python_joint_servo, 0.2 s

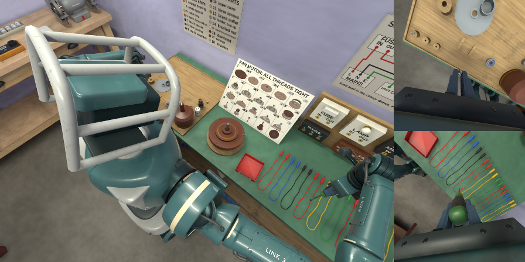R joints 118 83 -111 92 -86 97 -54, 401 -508 272, 0 0 -100, 89 -46 0, 29. L joints 62 92 -75 106 -93 77 33, 349 486 146, -1 0 -100, 32 -95 0, 8. Torso joints 448. Base. Camera -10 -288 928, 36 37 -85, 67 -74 -3
right.servo_j([2.055, 1.445, -1.932, 1.606, -1.506, 1.690, -0.944])
right.gripper.move(0.029)
left.servo_j([1.077, 1.598, -1.310, 1.841, -1.617, 1.347, 0.577])
left.gripper.move(0.008)
torso.move(0.448)
base.move(0.000, 0.000, 0.000)

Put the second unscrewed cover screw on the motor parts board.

right.servo_j([2.055, 1.444, -1.932, 1.606, -1.506, 1.691, -0.943])
right.gripper.move(0.000)
left.servo_j([1.016, 1.591, -1.353, 1.692, -1.602, 1.233, 0.347])
left.gripper.move(0.005)
